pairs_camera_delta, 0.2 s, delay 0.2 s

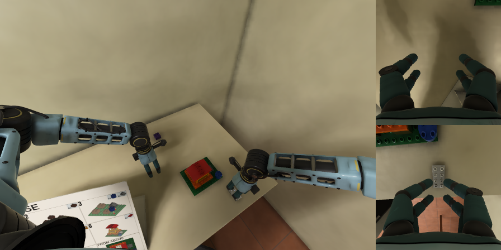R 206 262 623, 0 66 75, 88 -35 32, 19, tips 19 -18 131, 19 17 131, -19 18 131, -19 -18 131. L -168 179 690, 0 66 75, 52 64 -56, 76, tips 19 46 131, 19 -46 131, -19 -47 131, -19 46 131. Base. Head 14 49. Camera 707, 0 -66 -75

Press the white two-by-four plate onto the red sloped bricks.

R: position x=+1 y=+9 z=+9 grip=+1 thumb thumb_x=+0 thumb_y=-1 thumb_z=+0 index index_x=+0 index_y=+0 index_z=+0 middle middle_x=+0 middle_y=+1 middle_z=+0 ring ring_x=+0 ring_y=+0 ring_z=+0 | L: position x=+0 y=+0 z=+0 rotation rx=+0.1 ry=-0.1 rz=+0.0 grip=-1 index index_x=+0 index_y=+0 index_z=+0 middle middle_x=+0 middle_y=-1 middle_z=+0 | base forward=+0 left=+0 turn_left=+0.0
